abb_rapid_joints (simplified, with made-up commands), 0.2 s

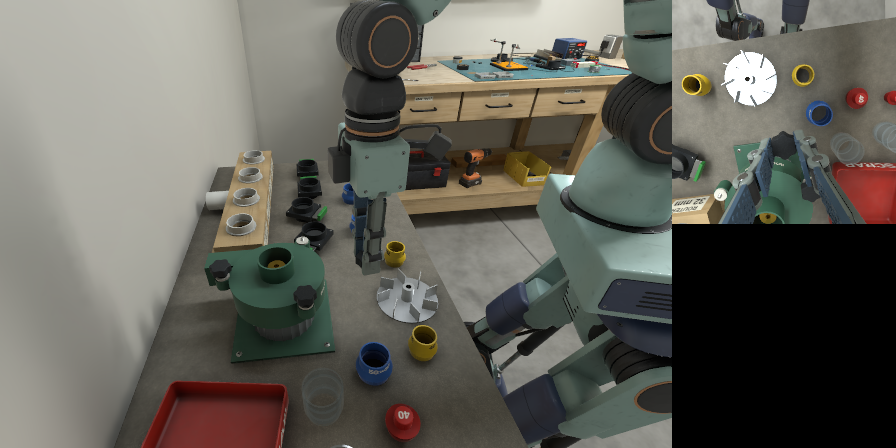R joints -1 18 25 120 -10 44 6, 401 153 176, 0 0 -100, -44 90 0, 28. Torso joints 377. Base. Camera 356 551 505, 18 -80 -57, -98 -21 -2
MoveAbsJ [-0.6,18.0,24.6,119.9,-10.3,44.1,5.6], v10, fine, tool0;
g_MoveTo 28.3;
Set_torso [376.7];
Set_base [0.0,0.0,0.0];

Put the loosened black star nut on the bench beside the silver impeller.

MoveAbsJ [-5.4,19.5,20.3,122.1,-9.9,39.9,32.2], v150, fine, tool0;
g_MoveTo 0.0;
Set_base [0.0,-0.1,0.0];
